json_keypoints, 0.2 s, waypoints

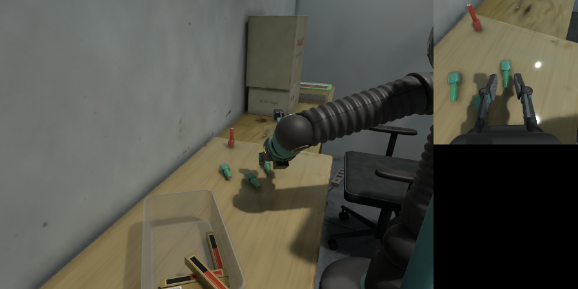R 326 287 47, 72 -24 -66, -32 -95 0, 34. Camera -311 704 424, 85 -34 -40, -37 -93 0
{"arm": {"points": [239.6, 315.5, 125.3, 334.2, 312.3, 46.8, 316.8, 261.1, 46.5]}}

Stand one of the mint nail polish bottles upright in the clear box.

{"arm": {"points": [245.2, 313.8, 106.2, 339.7, 310.6, 27.6, 322.4, 259.4, 27.4]}}
